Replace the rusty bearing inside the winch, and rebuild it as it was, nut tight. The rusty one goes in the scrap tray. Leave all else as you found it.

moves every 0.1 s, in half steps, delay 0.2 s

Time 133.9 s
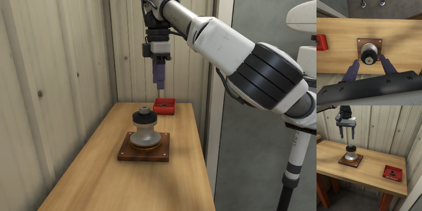C521 R501543410500600500518500402060e543519338

hold
hold
hold
hold
R500500500
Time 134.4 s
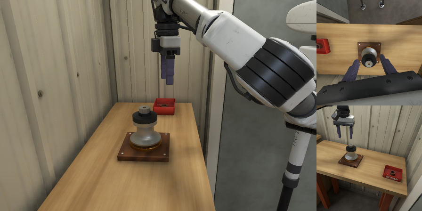C521 R504542410500600500518500402060e544519337

hold
hold
hold
hold
hold
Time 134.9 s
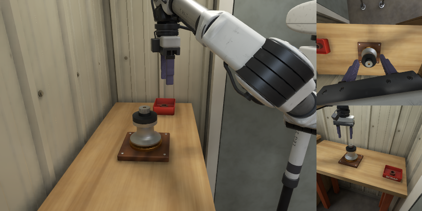C521 R504542410500600500518500402060e544519337

hold
hold
hold
hold
hold
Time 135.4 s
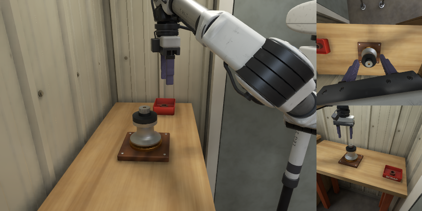C521 R504542410500600500518500402060e544519337

done
